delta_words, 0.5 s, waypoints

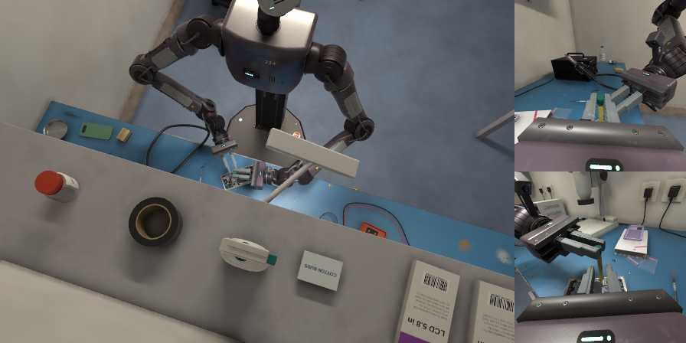R -103 1362 413, 36 33 -88, -93 0 -37, 20. L -87 1331 387, -99 11 12, 13 10 99, 13. Base. Camera 1459, 0 96 28, 100 0 0

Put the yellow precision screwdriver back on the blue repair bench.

R right 1 down 1 near 1 L down 2 away 1 tipnear 1 tipright 1 close 13 B500500500
